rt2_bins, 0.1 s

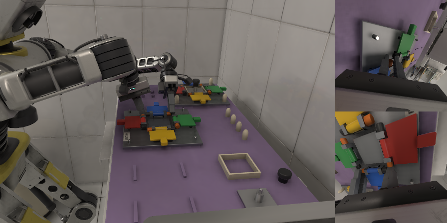R 406 96 48, 31 0 -95, -95 0 -31, 0. L 515 100 47, 0 -72 -69, 0 -69 72, 14. Base. Camera 378 -732 461, 13 89 -44, 99 -13 3

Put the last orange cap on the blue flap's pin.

0 128 128 128 128 128 128 255 128 128 128 128 128 128 200 128 128 128
